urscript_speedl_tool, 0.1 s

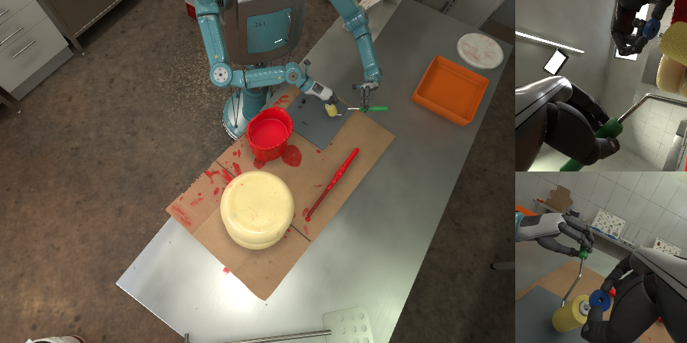R 344 1032 729, 46 89 6, 73 -34 -60, 13, tips 18 27 107, 18 65 108, 6 45 63. L 499 1024 698, -9 26 -96, 49 85 19, 16, tips 16 -29 124, 21 -60 125, 4 -60 125. Base. Camera 1160, 3 93 36, 100 -4 0

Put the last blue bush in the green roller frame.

speedl(in_tool([0.003, 0.002, 0.035, 0.01, 0.49, -0.01]), a=5) # right
rq_move(255) # right
set_thumb([0.000, 0.000, 0.000]) # right
set_index([0.000, 0.000, 0.000]) # right
set_middle([0.000, 0.000, 0.000]) # right
speedl(in_tool([0.000, 0.000, 0.000, 0.00, 0.00, 0.00]), a=5) # left
rq_move(252) # left
set_thumb([0.000, 0.000, 0.000]) # left
set_index([0.000, 0.000, 0.000]) # left
set_middle([0.000, 0.000, 0.000]) # left
set_base([0.000, 0.000, 0.00])
